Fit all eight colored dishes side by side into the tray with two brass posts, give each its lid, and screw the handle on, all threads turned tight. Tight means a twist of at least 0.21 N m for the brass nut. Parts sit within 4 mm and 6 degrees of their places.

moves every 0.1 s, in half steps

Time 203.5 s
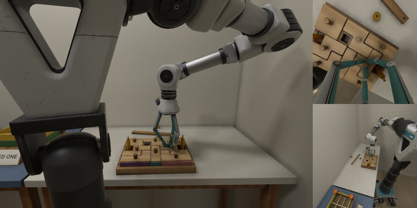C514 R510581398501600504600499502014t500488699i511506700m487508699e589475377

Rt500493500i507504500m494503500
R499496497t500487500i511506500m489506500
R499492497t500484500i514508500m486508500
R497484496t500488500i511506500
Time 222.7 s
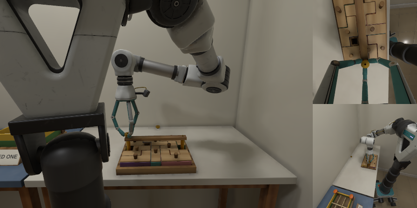C514 R468568398500600500435500424021t500484699i515510699m485509699e555512402

R499500497500624500500
R499500497500586500500
R499500497500544500500
hold
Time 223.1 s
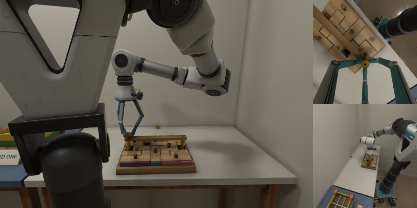C514 R468568397500600500404500472021t500485699i515510699m485509699e555515400

Rt499513496i480491492m523487491
hold
R497500496501498498500t499510497i484493495m517490494
R497500496501492498500t500503499i495498498m506496498
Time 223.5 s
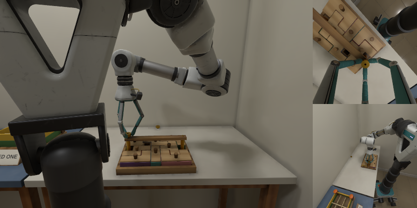C514 R468568397500600500404500473021t500484699i515510699m485509700e554515400

R499500497500478500500t500499500i501500500m499500500
R498500499500442500500t500499500i501501500m499501500
R498500499500404500500t500499500i501501500m499501500e513466514
R497498498500380500500t500498500i502501500m499501500
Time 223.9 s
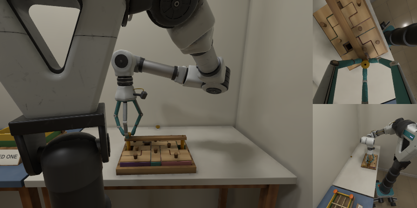C514 R468568398500600500422500438026t500482699i517511699m482510700e555513401

R497496496500372500500t500497500i503501500m498502500
R497496496500372500500i502501500
R497496496501372498500t500497500i501500500
R497498498501372498500
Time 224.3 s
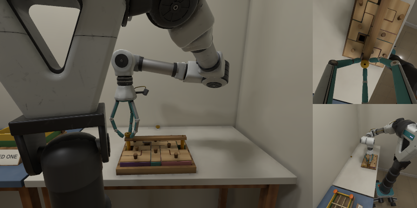C514 R468568397500600500481500402032t500479699i519512699m481512700e555508405

R497498498500370500500
R499498497500370500500m500499499
R499498497500370500500i501499500
R497498496500370500500e508466511
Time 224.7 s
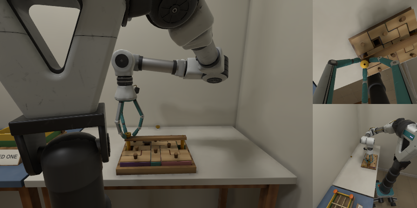C514 R468568398500600500566500425032t500478699i520511699m481511699e555503407

R497498498500370500500
R498496499501372498500
R499498497500372500500
R500498496500372500500
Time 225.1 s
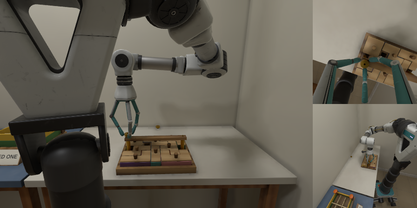C514 R468568398500600500600500495032t500478699i520511699m481511699e555498410

R497498496500370500500
R497496496500370500500
R497498496501370498500
R499498497501370498500
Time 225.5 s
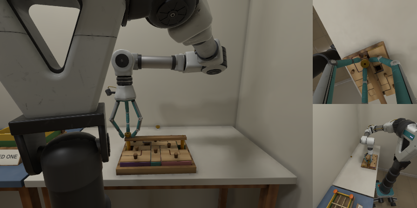C514 R468568397500600501572500569032t500478699i520511699m481511699e555495411

R499498497500370500500e506470506
R499498497498372499500
R498498499498372499500
R499498497500372500500
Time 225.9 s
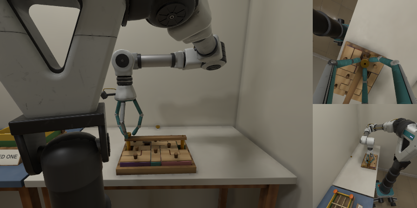C514 R468568397500600500510500599032t500478699i520511699m481511699e554490413

R497498496500370500500
R499498497500370500500
R497498496501370498500
R498498499501370498500e502476505
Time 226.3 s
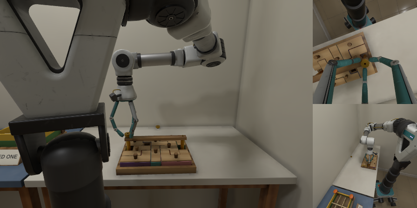C514 R468568397500600500428500569032t500478699i520511699m481511699e554487415

R497498496500378500500
R498498499500416500500
R499498497500458500500
hold
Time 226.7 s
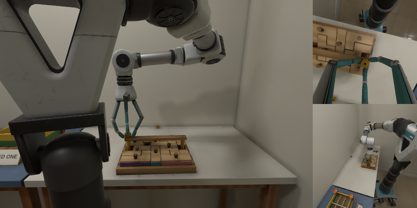C514 R468568398500600501404500528032t500478699i520511699m481511699e554484416

hold
hold
R497498496500508500500t500502500i498500500m501499500
R497498496500514500500t500504500i497498500m503498500
R497498496500520500500t500504500i497498500
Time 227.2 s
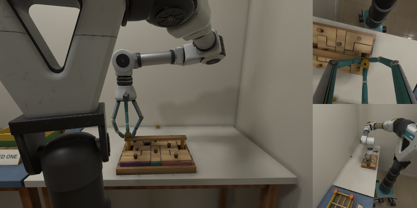C514 R468568397500600500405500532028t500480699i518510699m482510699e554484416

R498498499500530500500t500504500i497498500m503498500
R498498499500560500500t500499500i497498500m503498500
R498498499500594500500t500499500i500501500m503498500
R497498496500616500500t500503499i497500499m502499499e508512491
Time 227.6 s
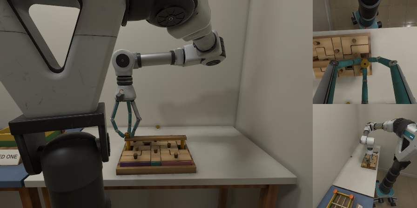C514 R468568398500600500416500554025t500480699i517508699m484509699e554486415

R499498497500624500500t500510497i488495496m510495496
R499498497500626500500t500516495i482489493m517489493
R497498496500626500500t500512496i486492495m513490495
R497498496500626500500t500511497
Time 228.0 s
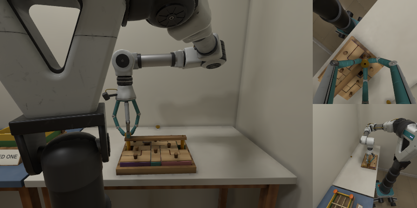C514 R468568398500600500477500597022t500483699i515509699m486510699e554489414

R497498496502626501500
R497498496502628501500
R499498497500628500500
R497498498500626500500e509514489
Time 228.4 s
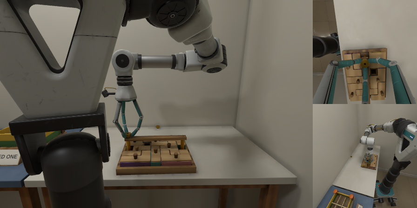C514 R468568397500600500562500579022t500483699i515509699m486510699e555494412

R498498499500626500500
R498498499500626500500
R498498499500628500500
R498498499501626498500
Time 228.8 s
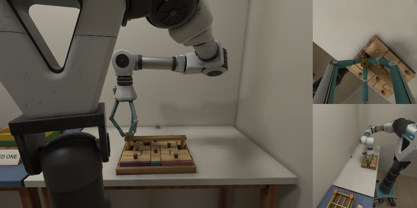C514 R468568397500600500599500512022t500483699i514509699m486510699e555497410

R498498499501626498500
R498498499503626499500i489492496m512490495
R499498497502628501500t500513496i487491495m515488494
R499498497502628501500t500514495i485489494m517487493e509516484
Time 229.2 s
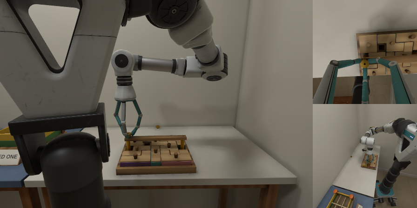C514 R468568397500600500584500446021t500483699i514509699m485509699e555502408

R498498499500626500500t500516495i483488493m519486492
R498498499500626500500t500514496i486490495m516488494
R498498499500626500500t500515495i484489493m518487492
R499498497500626500500t500516495i483488493m519486492
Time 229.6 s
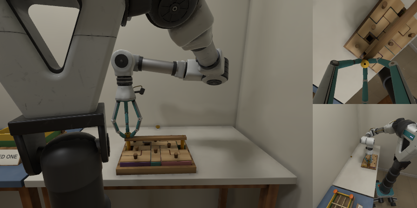C514 R468568397500600500511500401021t500483699i514509699m486510699e555506406

R499498497500626500500
R499498497500626500500
R499498497500628500500t500510497i489491496m512489495e503520483
R499498497500628500500t500511496i488490495m513488494
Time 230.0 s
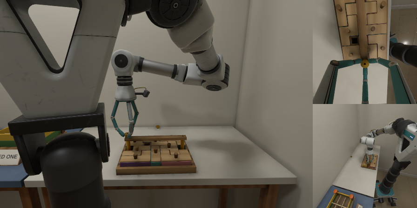C514 R468568397500600500437500422021t500483699i514509699m486510699e555511403

R499498497500620500500t500511497i489491496m512489495
R499498497500582500500i487490495m513488495
R499498497501540498500i488491495m512489495
hold
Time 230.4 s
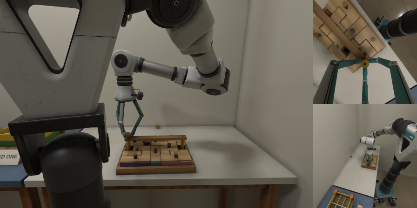C514 R468568397500600500406500467022t500483699i514509699m485509699e554514401

Rt500512496i486490495m515488494
R499498497500500500500t500514495i484489493m517487492
Rt500511497i487491495m513490495
R501498498500494500500t500504499i496497499m504496499
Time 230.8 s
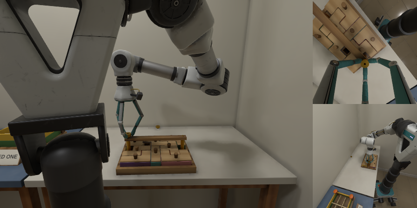C514 R468568397500600500405500468021t500483699i514509699m486509699e554515401

R499498497500480500500t500499500i501500500m499500500
R499498497500444500500t500498500i501500500m499500500
R499498497500408500500t500498500i502500500m499501500
R499498497500382500500t500498500i502500500m498501500
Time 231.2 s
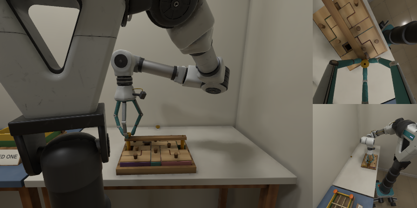C514 R468568397500600500419500441026t500481699i516511699m484510699e555512402

R499498497500374500500t500498500i502500500
R499498497500372500500i502501500
R499496497501372498500t500499500m499500500
R498496499501372498500t500499500e509462517
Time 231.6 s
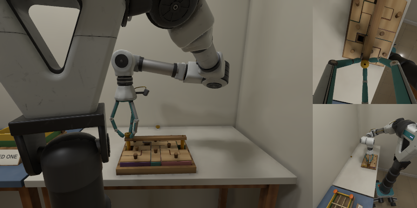C514 R468568397500600500485500401030t500479699i519511699m482511699e555507405

R499496497500372500500i501500500m499500500
R499496497500372500500
R498498495500372500500
R497498496500372500500t500499500
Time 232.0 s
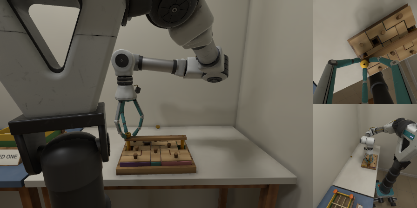C514 R468568397500600500560500420032t500478699i519511699m481511699e555502408

R497498498500372500500
R498498499500372500500m499500500
R499498497500370500500
R499498497500370500500
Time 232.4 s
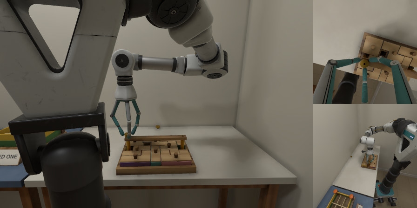C514 R468568398500600500598500478033t500477699i519511699m480511699e555498409

R497498496500372500500
R499498497501372498500e504470509
R499498497501372498500
R499498497500372500500
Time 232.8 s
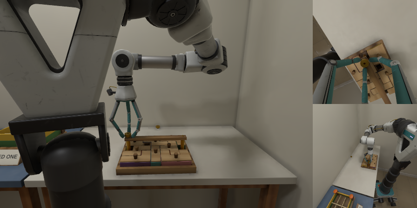C514 R468568398500600501577499563033t500477699i519511699m480511700e555494412

R497498496498372499500
R499498497498372499500
R497498498500372500500
R498498499500372500500
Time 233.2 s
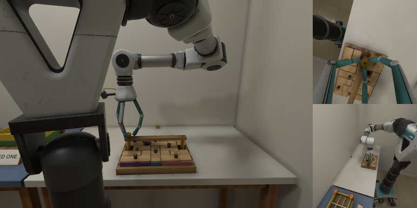C514 R468568398500600500509500600033t500477699i519511699m480511700e555490413

R497498496500372500500
R499496497500372500500
R497498496501372498500e505474507
R499498497501372498500
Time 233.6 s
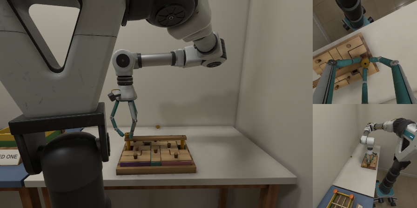C514 R468568398500600500435500576033t500477699i519511699m480511700e554487415

R497498496501378498500
R499498497500416500500
R499498497500458500500
R499498497
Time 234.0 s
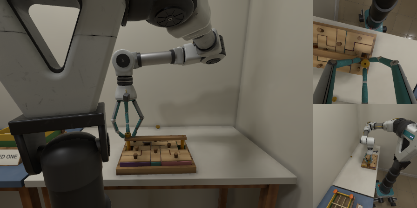C514 R468568398500600501404500529033t500477699i519511699m480511700e554484416

hold
hold
R497498496500508500500t500504500i496498500m504498500
R499498497500514500500
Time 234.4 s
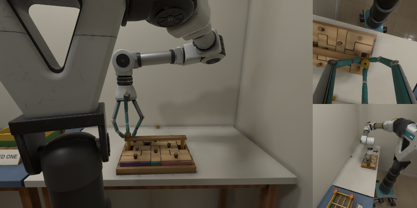C514 R468568398500600501404500529031t500478699i519511699m481511699e554484416

R499498497500520500500t500504500i496498500m504498500
R499498497500528500500t500504501i501500500m504498500
R499498497500560500500m501500500
R499498497500594500500t500501500
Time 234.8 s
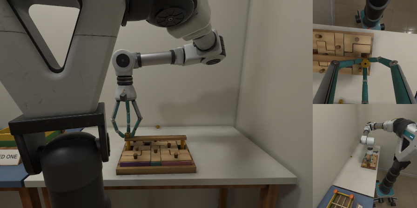C514 R468568398500600500409500542025t500483700i518510700m484510700e554485415

R497498496500616500500t500506498i491495498m509494497
R497500496500624500500t500512495i483490494m516490494
R497498498500626500500t500514495i480490493m517489493e510512490
R497498498502626501500t500511496i484493495m514492495
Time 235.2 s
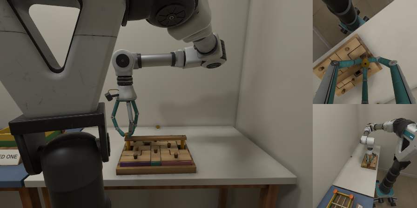C514 R468568397500600500458500591022t500484699i517508699m486508699e554489414

R498498499502626501500
R498498499502626501500t500513496i482492494m515491494
R498498499500628500500t500515495i480491493m517490493
R498498499500628500500t500517494i478490492m519489492
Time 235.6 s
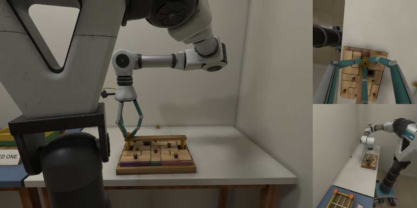C514 R468568397500600500544500590021t500483699i517508699m486507699e555492412

R499498502500628500500
R500498500500626500500i479489492m520491492
R500498500500626500500t500516495e510512487
R500498500501626498500
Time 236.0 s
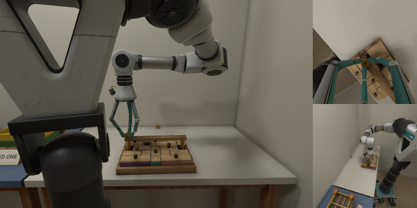C514 R468568397500600500595500532021t500483699i516509699m486506699e555496410

R500498500501628498500
R502498501503628499500
R503498499503626499500i481488492m521493492
R503498499500626500500
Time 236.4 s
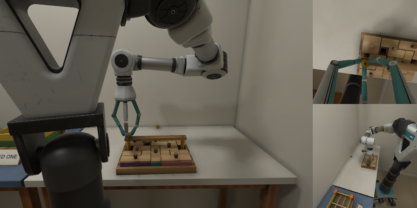C514 R468568397500600500589500455021t500484699i516509699m485506699e555500409

R503498499500626500500
R503498499500628500500
R504498497501628498500e508518486
R504498497500626500500
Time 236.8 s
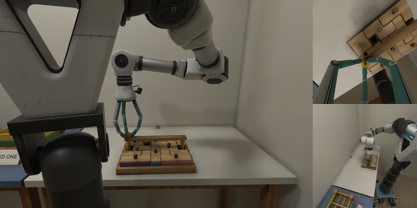C514 R468568398499600500540500408021t500484699i516508699m486508699e556504406

R502498497500626500500
R502498497500626500500i479492493m520486492
R501498494500626500500i479493492m519484491
R500498496500626500500i478494492
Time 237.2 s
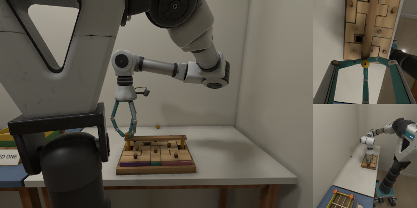C514 R468568398499600501454500411020t500485699i517506699m487511699e556509403

R500498496498626499500e500524484
R500498496498620499500
R497498496500584500500t500512496i482496494m516486493
R497498496t500513496i480494493m518484492
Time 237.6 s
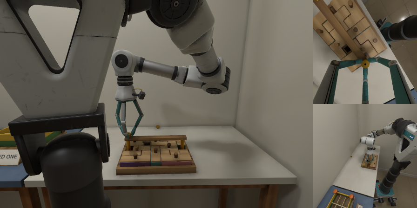C514 R468568398500600500407500462021t500485699i516507699m485510699e555514401

Rt500509497i485498495m514487494
Rm514488494
Rm516488494
Rt500507498i489497497m512491496
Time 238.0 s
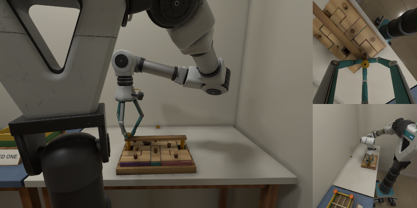C514 R468568397500600500406500467021t500484699i515508699m484509699e555514401

R498498499500494500500t500503499i496499499m504497499
R498498499501482498500t500499500i501500500m500501500
R498498499501444498500t500499500i501501500m499501500
R497498498501408498500t500498500i501501500m499501500
